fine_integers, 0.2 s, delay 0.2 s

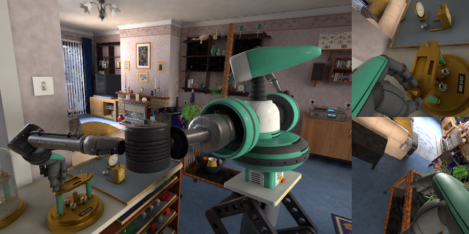R 380 -426 1283, 0 -1 -100, 100 -1 0, 96, tips 15 -12 123, 21 106 124, 4 106 125, -13 107 122, -28 104 102. L 396 621 959, 0 0 -100, -84 54 0, 18, tips 18 -29 124, 23 -62 124, 6 -62 125, -10 -40 61, -21 -40 54. Base. Camera -278 738 1332, 71 -67 -22, -68 -73 4
37971,-42622,128259,22329,22028,-177,9600,1497,-1205,12306,2111,10565,12424,396,10633,12532,-1253,10668,12163,-2814,10436,10223,39588,62052,95864,-15114,27486,17,1772,1758,-2920,12389,2319,-6182,12447,615,-6203,12487,-963,-3999,6077,-2143,-3961,5425,0,0,0

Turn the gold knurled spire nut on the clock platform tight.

37970,-42635,128245,22330,22032,-184,9600,1492,-1200,12307,2113,10562,12425,393,10631,12533,-1256,10666,12164,-2815,10434,10224,39629,61929,95887,-14514,27857,-94,2029,1707,-2851,12402,2338,-6364,12477,619,-6395,12497,-969,-4010,6133,-2121,-3963,5451,-4,5,0
